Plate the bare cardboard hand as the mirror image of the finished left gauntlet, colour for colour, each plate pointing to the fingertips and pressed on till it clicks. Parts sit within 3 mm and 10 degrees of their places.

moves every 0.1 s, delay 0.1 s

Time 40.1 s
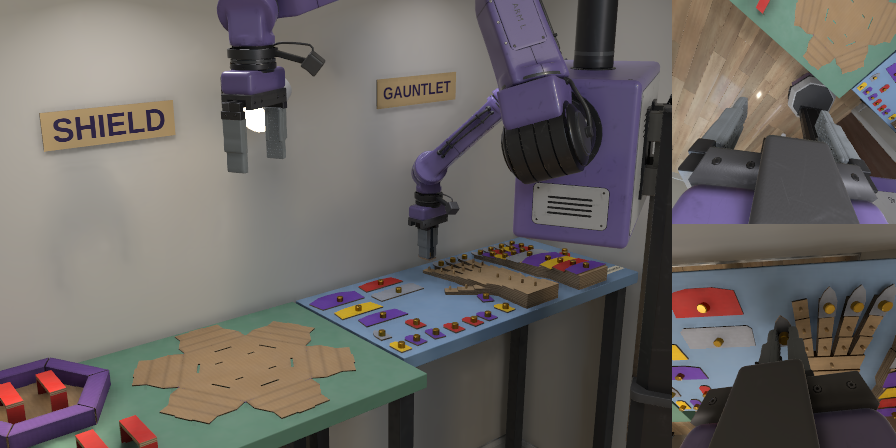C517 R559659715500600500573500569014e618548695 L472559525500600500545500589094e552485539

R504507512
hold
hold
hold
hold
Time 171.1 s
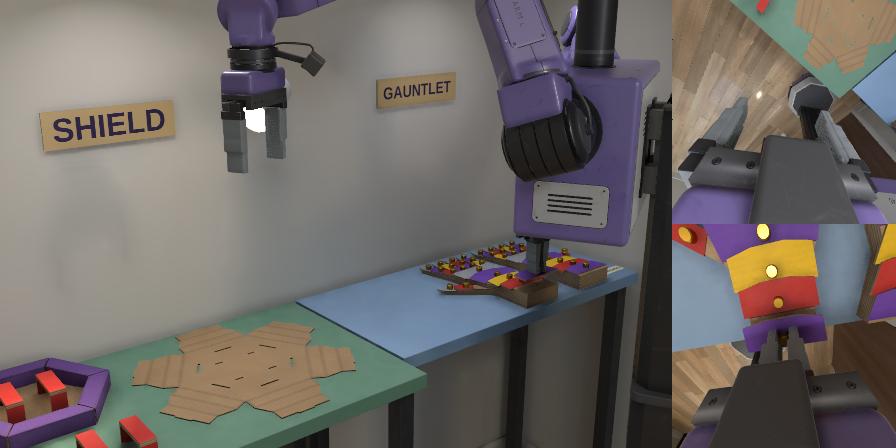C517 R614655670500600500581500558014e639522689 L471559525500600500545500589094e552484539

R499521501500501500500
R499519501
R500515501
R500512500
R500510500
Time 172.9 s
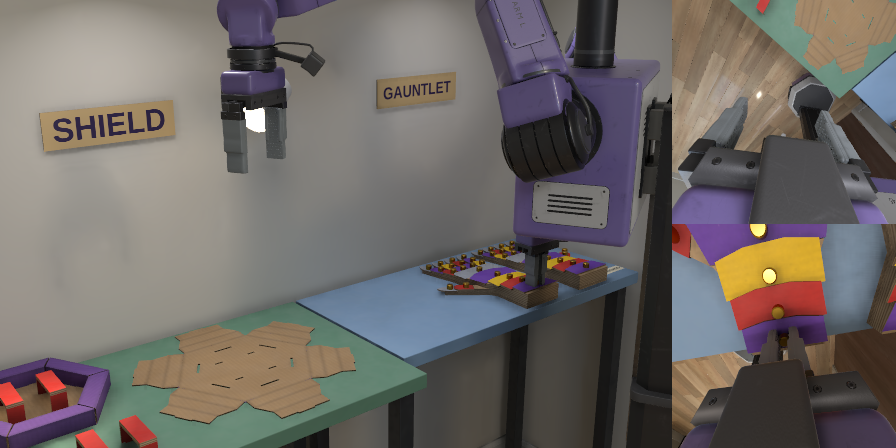C517 R614663670500600500582500557014e642531692 L471559525500600500545500589094e552484539

R500500500500500500510
R500500500500500500509
R500500500
R500493500
R500483500
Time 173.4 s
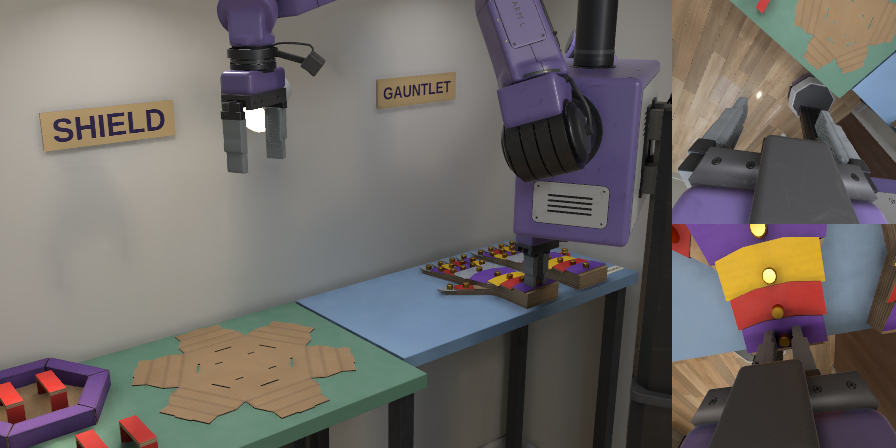C517 R614663670500600500582500557023e642531691 L471559525500600500545500589094e552484539

R500469500
R500456500e474444482
R500451500e465436475
R500461500e468449477
Re479469485
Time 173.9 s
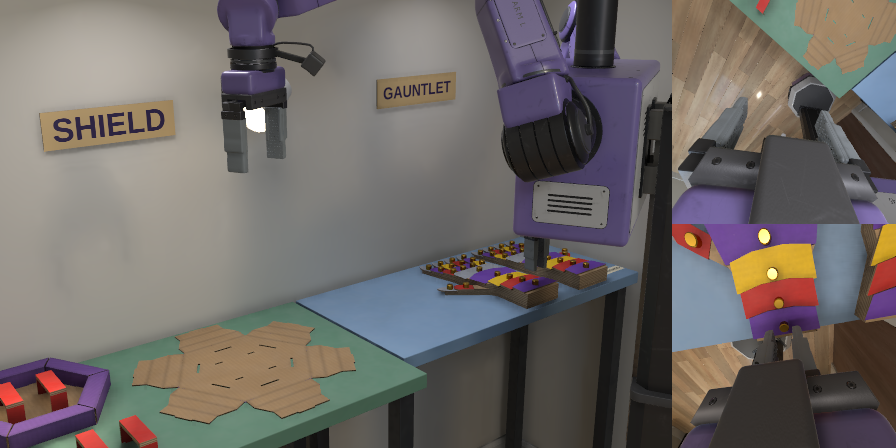C517 R614649670500600500582500558023e633512685 L471559525500600500545500589094e552484539

hold
hold
hold
hold
hold
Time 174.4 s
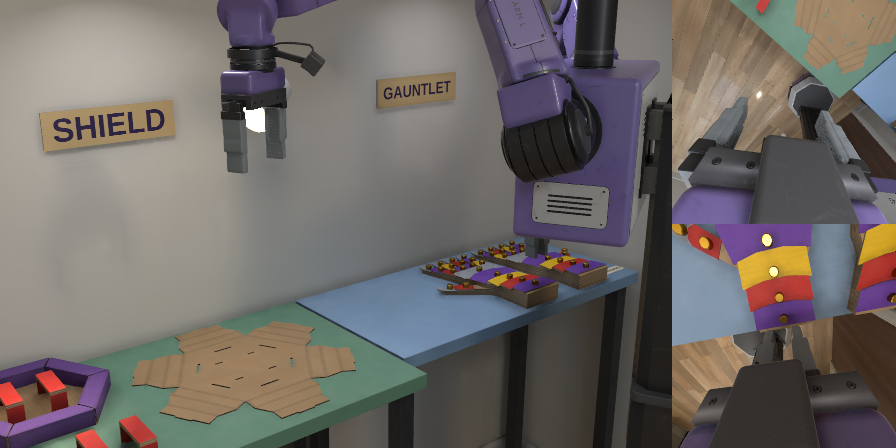C517 R614645670500600500582500557023e631509683 L472558525500600500545500589094e552484539

hold
hold
hold
hold
hold
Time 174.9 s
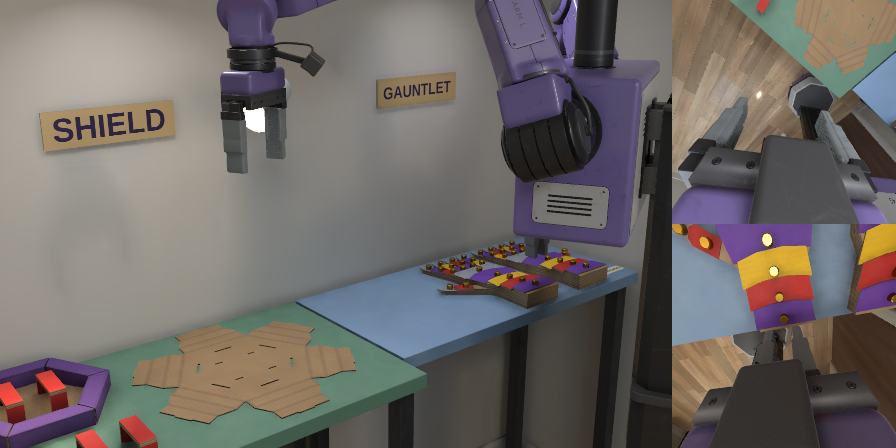C517 R614645670500600500582500557023e631509683 L471559525500600500545500589094e552484539

R499500499
hold
hold
hold
hold
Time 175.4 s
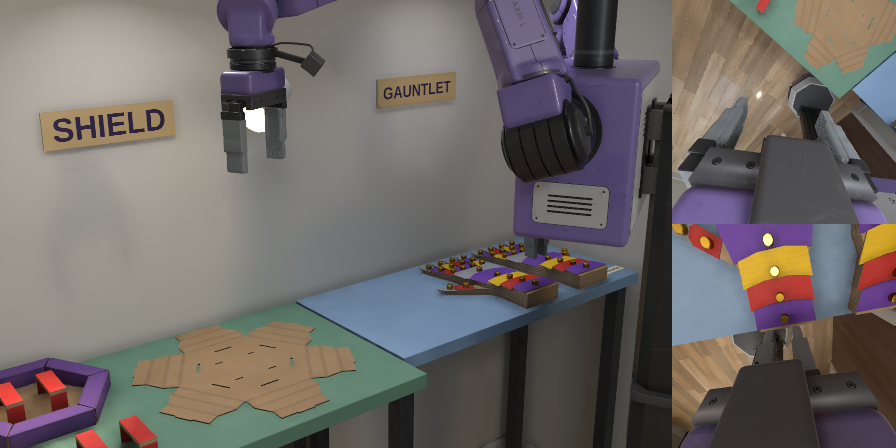C517 R613645670500600500582500557023e631509683 L471559525500600500545500589094e552484539

hold
hold
hold
hold
hold
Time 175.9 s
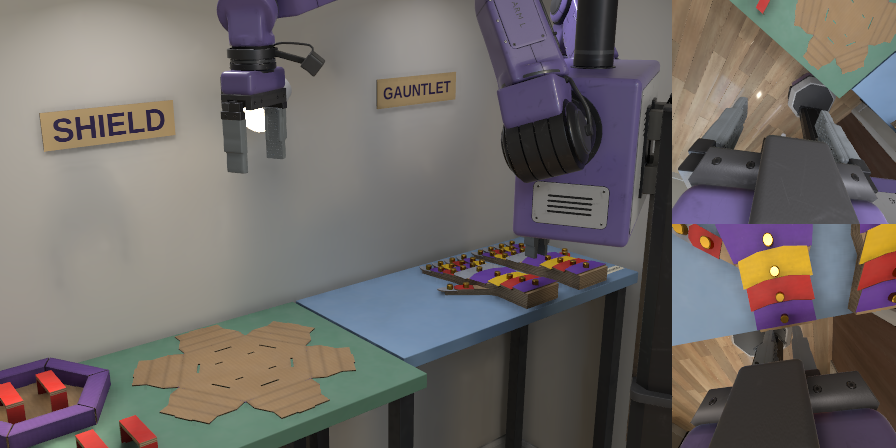C517 R613645670500600500582500557023e631509683 L471559525500600500545500589094e552484539

done
